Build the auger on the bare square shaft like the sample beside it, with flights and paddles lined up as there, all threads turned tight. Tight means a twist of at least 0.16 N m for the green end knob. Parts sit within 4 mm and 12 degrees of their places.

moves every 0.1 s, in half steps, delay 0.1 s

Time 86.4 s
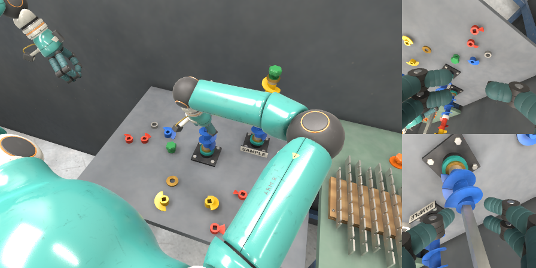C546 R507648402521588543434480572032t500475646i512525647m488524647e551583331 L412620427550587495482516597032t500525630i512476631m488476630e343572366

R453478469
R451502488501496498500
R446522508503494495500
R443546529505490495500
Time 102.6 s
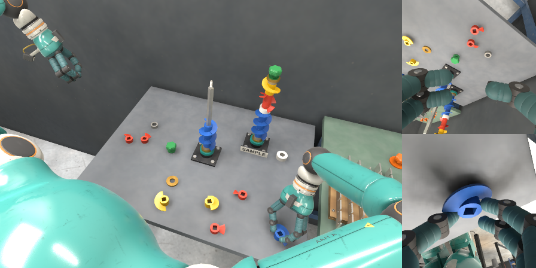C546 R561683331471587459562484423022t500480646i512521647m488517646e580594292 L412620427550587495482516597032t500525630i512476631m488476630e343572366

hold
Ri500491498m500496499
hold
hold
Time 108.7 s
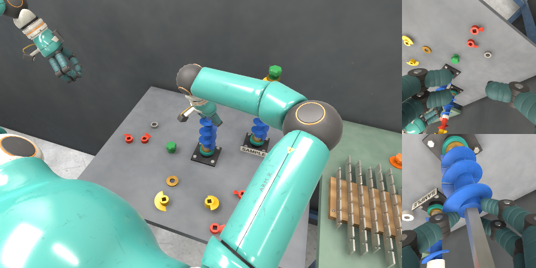C546 R513645407526588541436484575017t500482645i512520646m488512644e549579331 L412620427550587495482516597032t500525630i512476631m488476630e343572366

Rt500497500i500502500m500502500
Rt500496500i500503500m500504500
Rt500496500i500504500m500505500
Rt500496500m500508501
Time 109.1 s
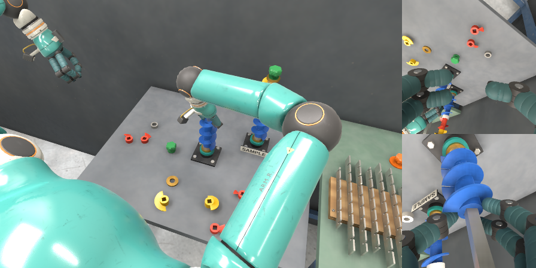C546 R513646407526588541436484575022t500479645i512523646m488513644e549580331 L412620427550587495482516597032t500525630i512476631m488476630e343572366

Rt500497500i500501500m500508502
Ri500499500m500507502
hold
hold
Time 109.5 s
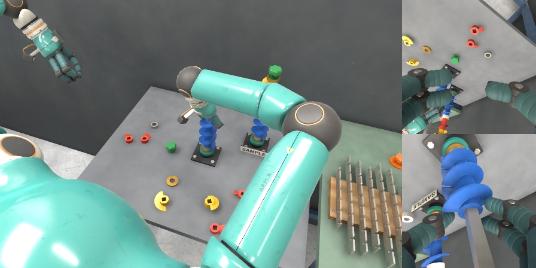C546 R513646407526588541436484575031t500475645i512525646m488522646e549580331 L412620427550587495482516597032t500525630i512476631m488476630e343572366

R497490497t500495500i500504500m500506500
R492480492i500505500
R482470486
R470464479
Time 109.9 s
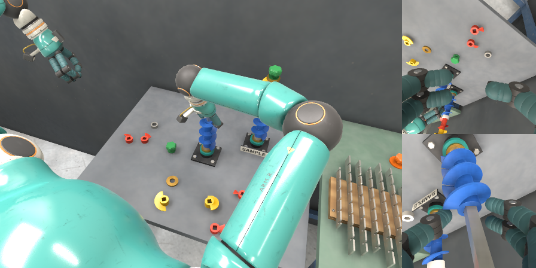C546 R512643406525588541436484575039t500471646i512527646m488527646e549579330 L412620427550587495483516597032t500525630i512476631m488476630e343572366

R452458465e480464495
R443454455
R448462458498498500500
R468476463498496499500
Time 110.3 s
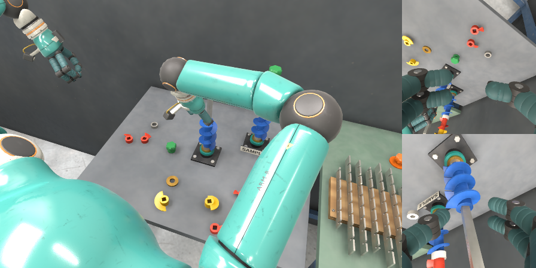C546 R503635400525588541436484575042t500470646i512529646m488529646e545572329 L412620427550587495483516597032t500525630i512476631m488476630e343572366

R503490464500488500500
R540500461500480500500
R573510463500472500500e583510436
R591518467500466500500e591520421
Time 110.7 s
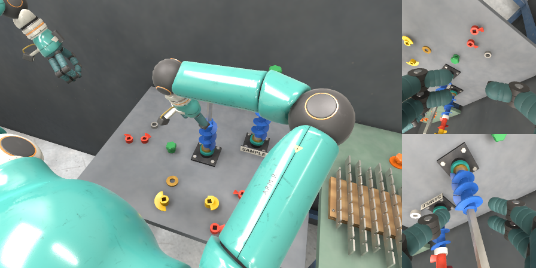C546 R502632392522588543429484569042t500470646i512529646m488529646e550570324 L412620427550586495483516597032t500525630i512476631m488476630e343572366

R598526473500462500500e591532413
R602532480500462498500
R601534491500462498500
R601538499500462500500
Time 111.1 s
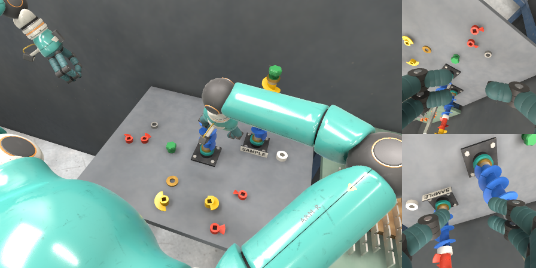C546 R522637385511588547414485548042t500470646i512529646m488529646e569576306 L412620427550586495483516597032t500525630i512476631m488476630e343572366

R599542508502462500500
R597544515502462500500
R594546519501460498500e521536468
R591550526501460498500e514536484
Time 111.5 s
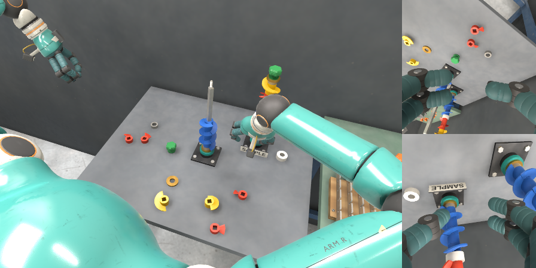C546 R543646386497587549404485522042t500470646i512529646m488529646e578586292 L412620427550586495482516597032t500525630i512476631m488476630e343572366

R589552533501462498500e511546501
R584554536504462499500e505550521
R579558542504460499500
R575560545503462497500
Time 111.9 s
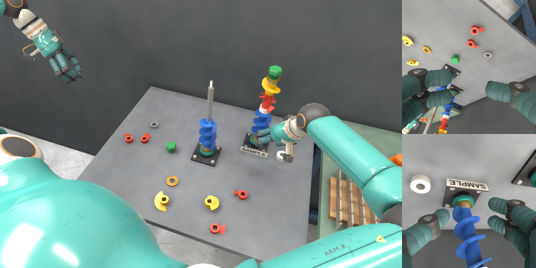C546 R562657392484587546401485494042t500470646i512529646m488529646e581596292 L412620427550587495482516597032t500525630i512476631m488476630e343572366

R570562546501464498500
R561560546501466498500
R542552535503472497500
R526540522503482497500
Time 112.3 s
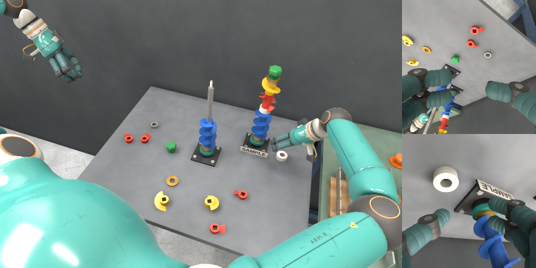C546 R577670401472587541407485467042t500470646i512529646m488529646e577610305 L412620427550587495482516597032t500525630i512476631m488476630e343572366

R513520511501490498500
hold
R502500500
R502500500
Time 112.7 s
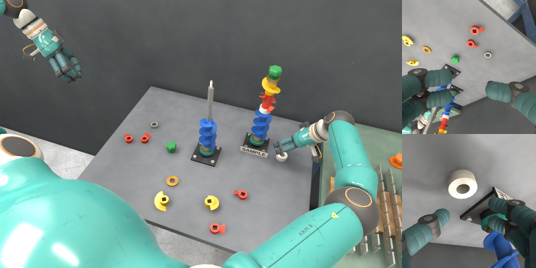C546 R580676404469587539410486458042t500470646i512529646m488529646e573615312 L412620427550587495482516597032t500525630i512476631m488476630e343572366

R502502500
R502514501
R502528501502502500500
R502536501e497512505
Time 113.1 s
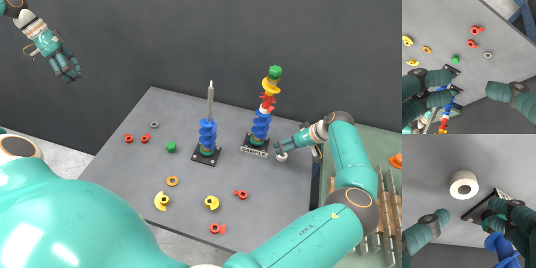C546 R580677404469587539410487459042t500470646i512529646m488529646e573615312 L412620427550587495482516597032t500525630i512476631m488476630e343572366

R502534500
R500524502
R500520500
R500510500
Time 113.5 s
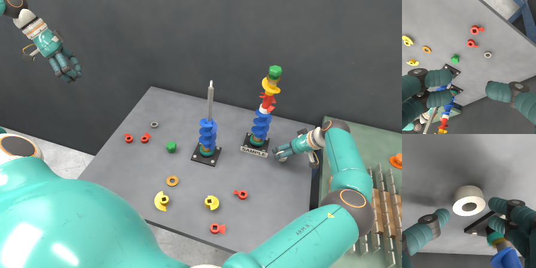C546 R581683404470586540410487459042t500470646i512529646m488529646e572618312 L412620427550587495482516597032t500525630i512476631m488476630e343572366

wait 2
Rt500503500i500497500m500497500
Rt500505500i500496500m500495500
Rt500505500i500496500
Rt500505500i500496500m500495500
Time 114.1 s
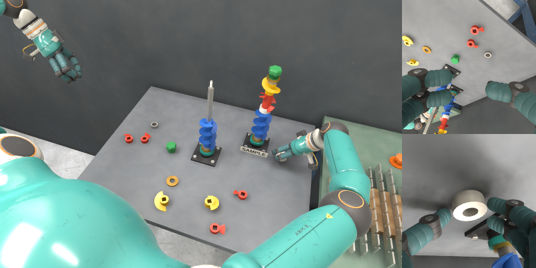C546 R581685404470586540410487459038t500472645i512527646m488527646e572619312 L412620427550587495483516597032t500525630i512476631m488476630e343572366

Ri500496500
Rt500503499i500498500m500499500
Rt500505498i500496499m500498499
Rt500508497i500494498m500496498
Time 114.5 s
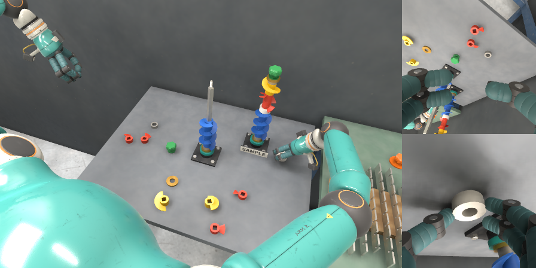C546 R581685404470586540410487459031t500476646i512525647m488522646e572619312 L412620427550587495482516597032t500525630i512476631m488476630e343572366

Rm500496499
Rt500507498i500492498m500496499
Ri500491498
hold
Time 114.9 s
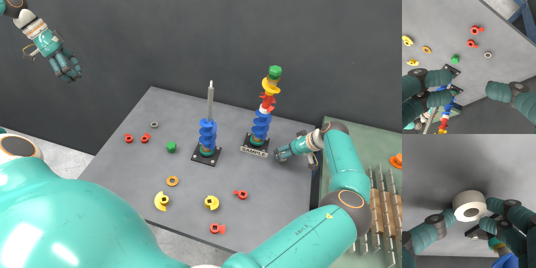C546 R581685404470586540410487459026t500478644i512526646m488517645e572619312 L412620427550587495482516597032t500525630i512476631m488476630e343572366

hold
R500490500
R500478500
R500464500
R495454497
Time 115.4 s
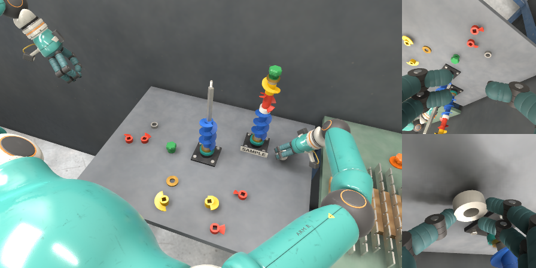C546 R581682404470587540410487459026t500478644i512525646m488517645e573618312 L412620427550587495482516597032t500525630i512476631m488476630e343572366

R484436487498500500500
R474420478
R466408473e522440457
R462404471e518438458
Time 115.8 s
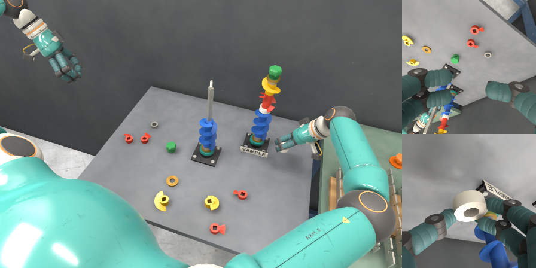C546 R577667401470587540410487459026t500478644i512525646m488517645e576611307 L412620427550587495483516597032t500525630i512476631m488476630e343572366

R458402472499498502500e511442468
R457400476
R455404478
R453406479499500502500
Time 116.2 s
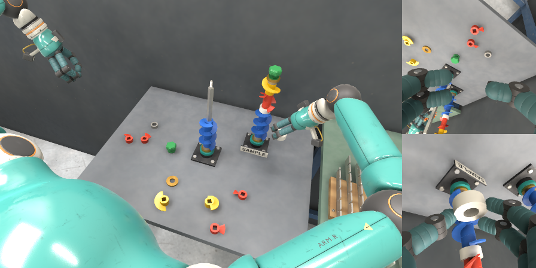C546 R568646395469587539410486459026t500478644i512525646m488517645e579598299 L412620427550587495482516597032t500525630i512476631m488476630e343571366

R450404482e494450491
R449404486499498502500
R446406491
R443408496
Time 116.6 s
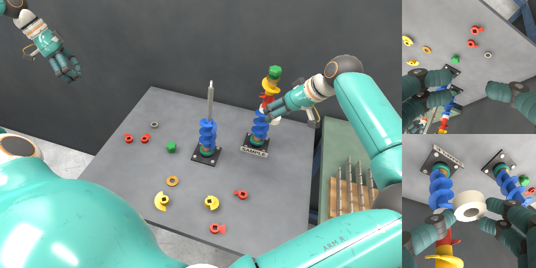C546 R557625392468586539410485459026t500478644i512525646m488517645e578588296 L412620427550587495483516597032t500525630i512476631m488476630e343571366

R439410503499500502500
R435412511e470454528
R431420522498500500500e462456539
R425428529498500500500e457462548
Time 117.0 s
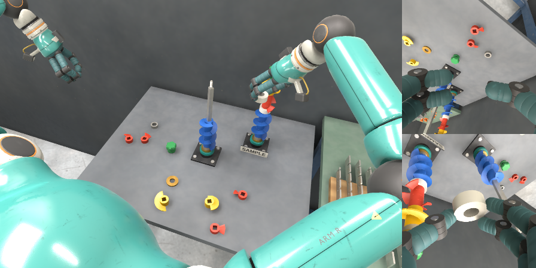C546 R544606394467586538410484459026t500478644i512525646m488517645e573579300 L412620427550587495483516597032t500525630i512476631m488476630e343572366

R418446542e450466556
R413468549e447474559
R411492549500500502500e450486556
R414510543t500505499i500490497e459496548
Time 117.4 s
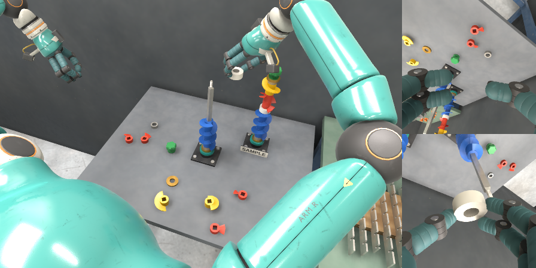C546 R526596403467587537410483459026t500478644i512525646m488517645e563572312 L412620427550587495482516597032t500525630i512476631m488476630e343572366

R430516526500500502500e472500534
R452516512e484500519
R476512504
hold
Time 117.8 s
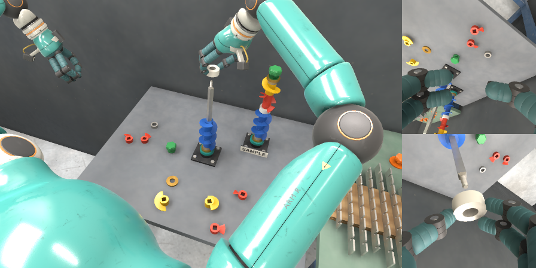C546 R513599409466586537410482459026t500477645i512525646m488517645e556572320 L412620427550587495482516597032t500525630i512476631m488476630e343572366

hold
hold
R505516497502500500500
R506532492503500497500
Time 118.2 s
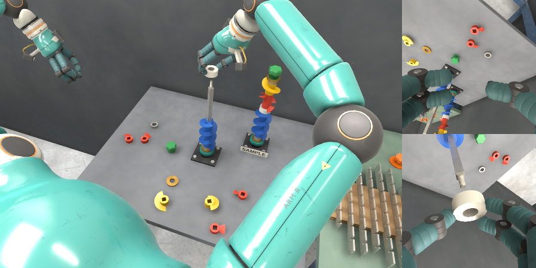C546 R512600408466586538410482459026t500477645i512525646m488517645e556572320 L412620427550587495482516597032t500525630i512476631m488476630e343572366

R507540494503500497500
R501540498
R502542500
R500542500e510512498
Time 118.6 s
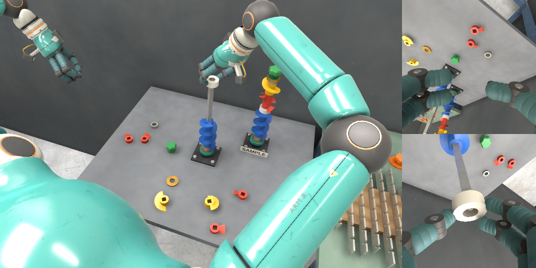C546 R513608407467586539410485459026t500477645i512525646m488517645e560575318 L412620427550587495482516597032t500525630i512476631m488476630e343572366

R500550500e510514498
R500562500e512522499
R502580500e516534500
R502592500e518540499
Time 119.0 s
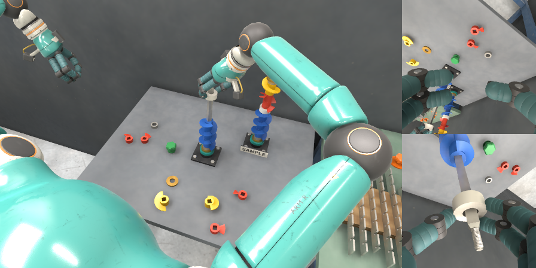C546 R513620408467586539410485459026t500477645i512525646m488517645e562579317 L412620427550587495483516597032t500525630i512476631m488476630e343572366

R501592498e515540502
R502580500e509530504
R502558500e507524502
R500536500t500505499i500493499
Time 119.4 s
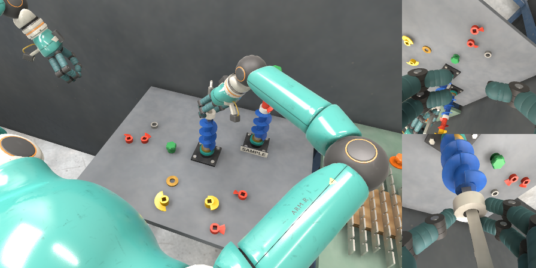C546 R513639407467586539410485459026t500478645i512525646m488517645e565587318 L412620427550586495482516597032t500525630i512476631m488476630e343572366

R500518500t500502500i500498500
R500504500t500499500i500501500m500501500
Rt500497500i500502500m500502500
Rt500496500i500503500m500504500
Rt500495500i500504500m500505500
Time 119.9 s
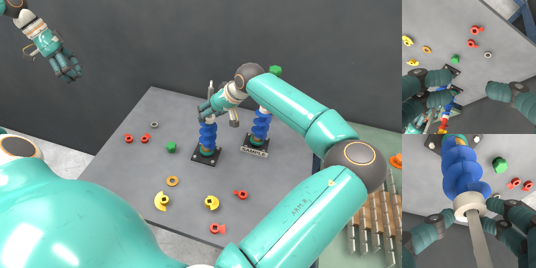C546 R513642407467586539410485459029t500476645i512527646m488518645e566589318 L412620427550587495483516597032t500525630i512476631m488476630e343572366

Rt500494500m500508501
Ri500501500m500508502
hold
Rm500504501
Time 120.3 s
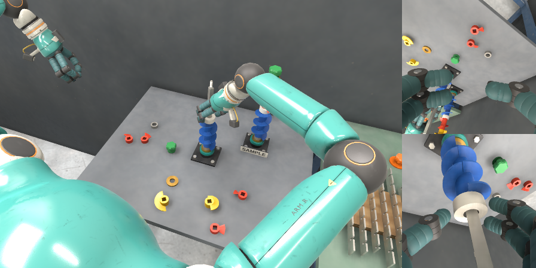C546 R513642407467586539410485459041t500470645i512530646m488526646e566589318 L412620427550587495482516597032t500525630i512476631m488476630e343572366

hold
hold
R501492496m500501500
R503480489
R509470477
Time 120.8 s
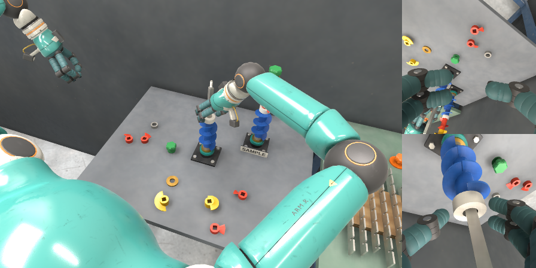C546 R514641407467586539410485459043t500469645i512530646m488529647e566589318 L412620427550587495482516597032t500525630i512476631m488476630e343572366

R513464464
R523456445
R528454431t500504500i500496500m500496500e529472437
R524464434500498500500t500505500i500495500m500495500e525474438
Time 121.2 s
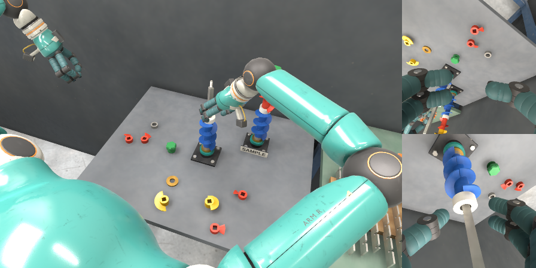C546 R517632397467586540410485459043t500469645i512529646m488529647e570585310 L412620427550586495483516597032t500525630i512476631m488476630e343572366

R517480444500494500500i500495500m500495500e522490449
R511510446498486500500t500501500i500499500m500499500e522508457
R506536441498478500500t500505499i500497499m500496499
R502560435500470500500t500501500i500499500m500499500
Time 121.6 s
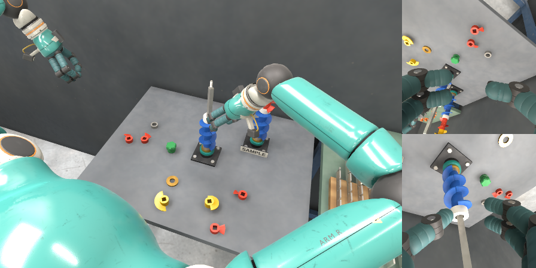C546 R520631384465586537413485453034t500474645i512525646m488525646e575583298 L412620427550586495482516597032t500525630i512476631m488476630e343572366

R499572432500466502500t500504499i500497499m500497499
R497580433500466502500t500500501i500499501m500500501
R495584433500466502500t500502500i500499500m500499500e518534464
R495584433500466500500t500499501i500500501m500500501e513534472
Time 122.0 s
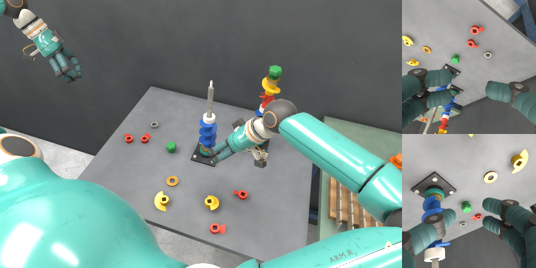C546 R519647370456585528428485433029t500477645i512523646m488523646e580591289 L412620427550586495483516597032t500525630i512476631m488476630e343572366

R495580433500466500500e513536472
R496578429500464500500e513536472
R498574426500466502500e511528468
R497566422500466502500
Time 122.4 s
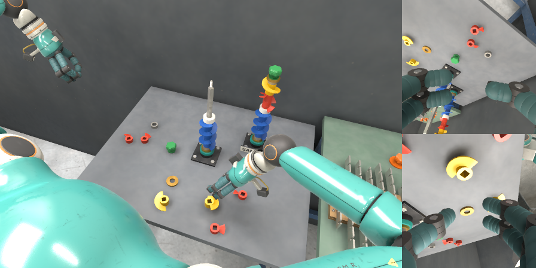C546 R518664354450585516447485416030t500476646i512523647m488523647e583598283 L412620427550587495483516597032t500525630i512476631m488476630e343572366

R497556422500468500500
R498540436500476500500
R499526457500484500500
R498512478500492500500
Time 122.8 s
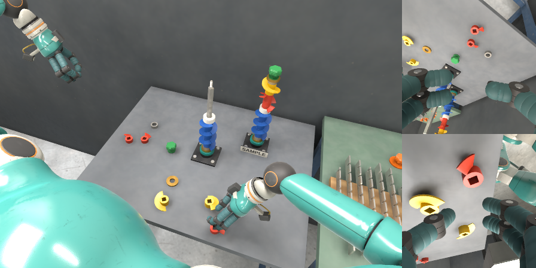C546 R517675339447585506465484407030t500476646i512523647m488523647e585603276 L412620427550586495483516597032t500525630i512476631m488476630e343572366

hold
hold
hold
R498516499500498500500
R497534497
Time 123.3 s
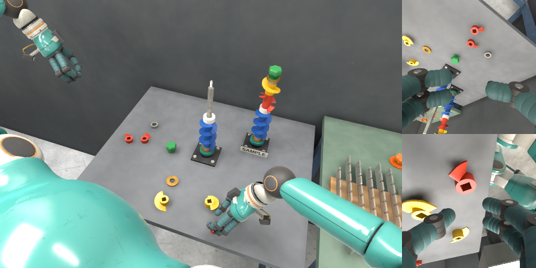C546 R517675337447585504468485407030t500476646i512523647m488523647e585604274 L412620427550587495482516597032t500525630i512476631m488476630e343572366

R497538497
R500534500500500498500
R500526500
R500518500
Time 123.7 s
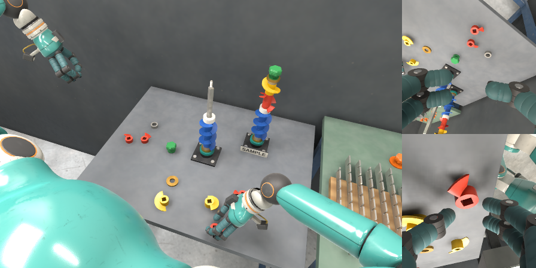C546 R516683337448585504469484406030t500476646i512523647m488523647e585608276 L412620427550587495482516597032t500525630i512476631m488476630e343572366

R500510500
hold
hold
Rt500505500i500494500m500494500
hold
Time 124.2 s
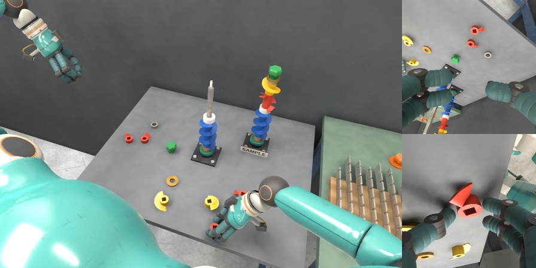C546 R516685337448585504468485406030t500476646i512523647m488523647e585609277 L412620427550587495482516597032t500525630i512476631m488476630e343572366

Rt500505500i500494500m500494500
Rt500503499i500497499m500498499
Rt500506497i500495497m500497498
Rt500509497i500493497m500496498
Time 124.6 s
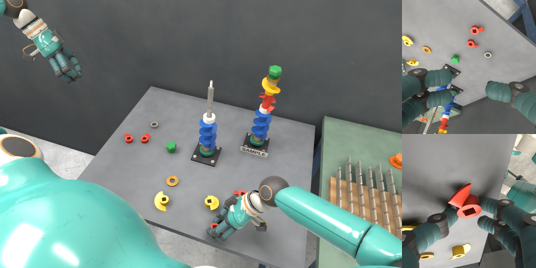C546 R516685337448585504468485406022t500479646i512520648m488517647e585609277 L412620427550587495482516597032t500525630i512476631m488476630e343572366

Rt500505498i500495498m500499499
Rt500501500i500496499m500502501
Ri500495499m500502501
hold
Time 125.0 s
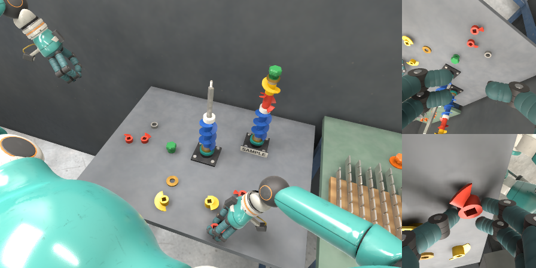C546 R516685337448585504468485406020t500481645i512521647m488515645e585609277 L412620427550587495483516597032t500525630i512476631m488476630e343572366

Rt500503499m500499500
R500494500
R500484500
R500470500e499478496
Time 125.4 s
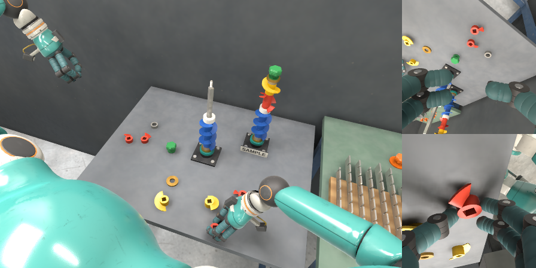C546 R516684337448585504468485406020t500480645i512520647m488515646e585608276 L412620427550587495482516597032t500525630i512476631m488476630e343572366

R500456500500504500500
R501436506500510500500
R499416513498518500500
R500402523498524500500
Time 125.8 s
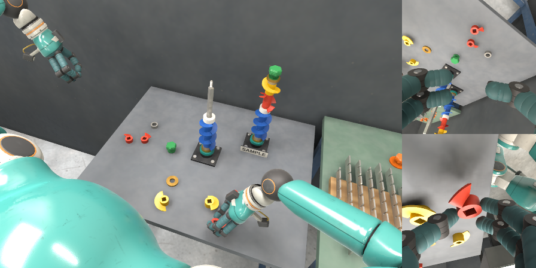C546 R516673338448585506463485408020t500480645i512520647m488515646e585601273 L412620427550587495482516597032t500525630i512476631m488476630e343572366

R497400530498526500500e494454491
R496400534498526500500e493456498
R497400538500528500500e492462502
R498402542500528502500e490462509
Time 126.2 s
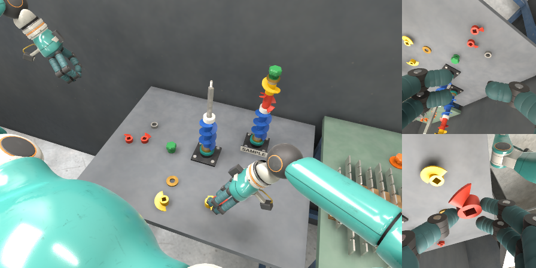C546 R516651345450585516446484417020t500480645i512520647m488515646e583592272 L412620427550587495483516597032t500525630i512476631m488476630e343572366

R497404546499526502500
R496406549498526500500
R494406551500526500500
R495410553500528500500
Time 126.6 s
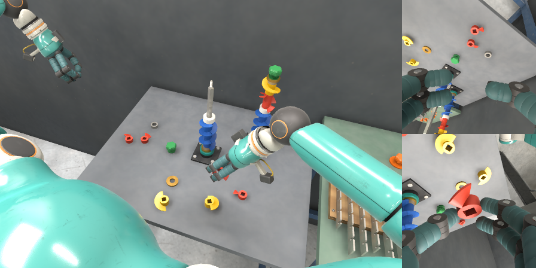C546 R516633353453585524432483428020t500480645i512520647m488515646e581586276 L412620427550587495482516597032t500525630i512476631m488476630e343572366

R496412557498528500500e479458540
R495414561498526500500
R494416566500526500500
R496422571500528500500
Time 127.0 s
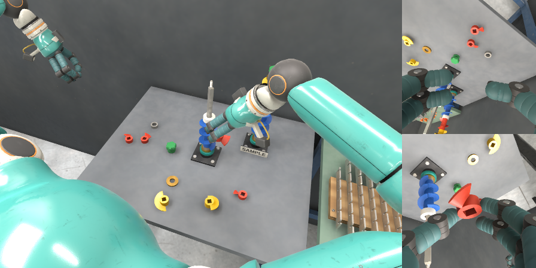C546 R515614366459585532419482444020t500480645i512520647m488515646e577578285 L412620427550587495482516597032t500525630i512476631m488476630e343572366

R495430578500528500500
R493444586500526500500t500504499i500494499e458466562
R491462595500526502500i500493498m500499499e453468566
R492482599500528500500i500494498
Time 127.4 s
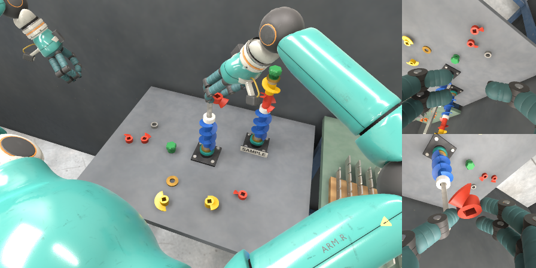C546 R515599383466585539410482461020t500480645i512520647m488515646e570570298 L412620427550587495482516597032t500525630i512476631m488476630e343572366

R494506599500528500500t500505499m500499500
R495518584502522500500t500506498i500493498
R497520561502516500500m500499500
R498514533502510500500t500507497i500491497m500498499
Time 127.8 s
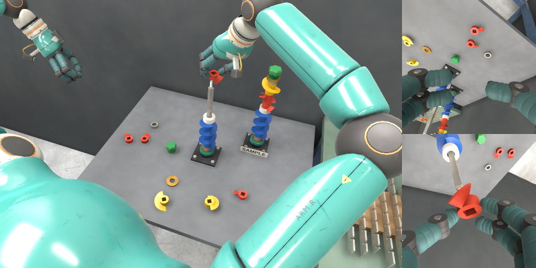C546 R513599405474585545404481480019t500481645i512520647m488514646e559568314 L412620427550587495482516597032t500525630i512476631m488476630e343572366

R499508513t500504499i500493498m500501500
Rt500502499i500494498
hold
hold
